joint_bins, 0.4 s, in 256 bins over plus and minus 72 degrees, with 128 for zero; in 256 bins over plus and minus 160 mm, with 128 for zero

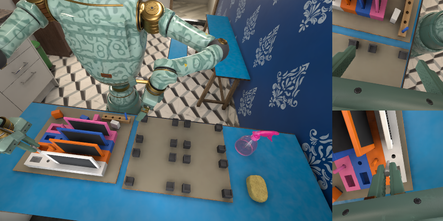R joints 77 20 -71 62 110 -106 -18, 583 -126 159, -2 16 -99, 100 1 -2, 9. L joints 65 71 -60 122 126 -93 -14, 385 246 231, 0 -41 -91, -100 -1 0, 110. Torso joints 367. Base. Camera 775 354 724, -62 -1 -79, -10 99 7

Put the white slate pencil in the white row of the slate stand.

123 125 131 119 122 137 117 18 128 128 128 128 128 128 128 255 128 128 128 128
